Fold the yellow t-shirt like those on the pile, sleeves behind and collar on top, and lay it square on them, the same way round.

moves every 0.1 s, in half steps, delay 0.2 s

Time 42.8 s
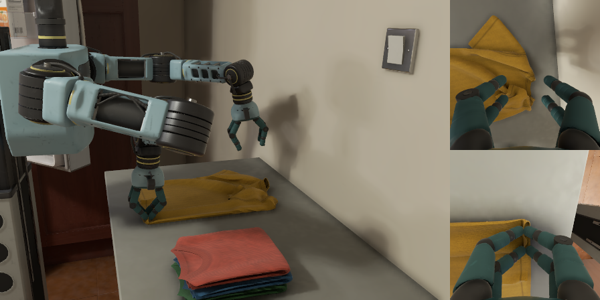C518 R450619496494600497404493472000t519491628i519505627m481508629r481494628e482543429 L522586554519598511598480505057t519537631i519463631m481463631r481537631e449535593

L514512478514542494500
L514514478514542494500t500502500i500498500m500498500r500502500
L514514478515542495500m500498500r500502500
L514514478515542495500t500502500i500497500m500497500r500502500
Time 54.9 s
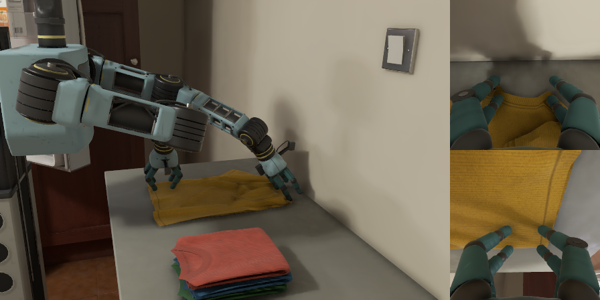C518 R453620549491594533404500472039t518472631i519528631m481528631r481472631e479551460 L551619540552584515528500404075t519546631i519454631m481454631r481546631e456549563

R488502495t501500501
R486502495
R486502495
R484502494t500501500i500502500 Lr500499500
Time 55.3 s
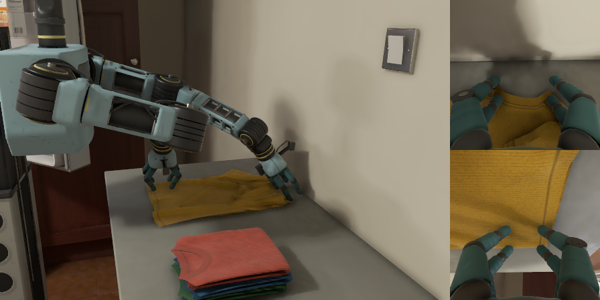C518 R452619549491594533404500472041t519471631i519527631m481528631r481472631e479552460 L551619540552584515528500404075t519546631i519454631m481454631r481546631e456549563

R483502495t500502500
R481502494 Lm500499501
R480502495
R480502495
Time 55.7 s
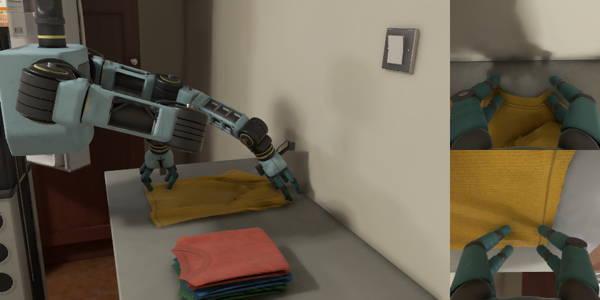C518 R450619548491594533404500472041t519471632i519528631m481528631r481472631e478552460 L551619540552584515528500404075t519546631i519454631m481454631r481546631e456549563

R481502497
R483502495t500502499
R483502495
R486502495 Lm500501500
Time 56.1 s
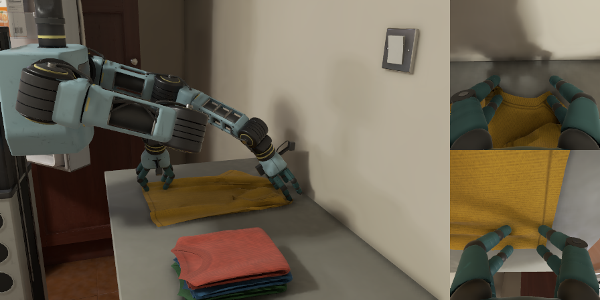C518 R447619548491594533404501472041t519471632i519528631m481528631r481472631e478552460 L551619540552584515528500404075t519546631i519454631m481453631r481546631e456549563

Rt500502500
hold
hold
R497502500
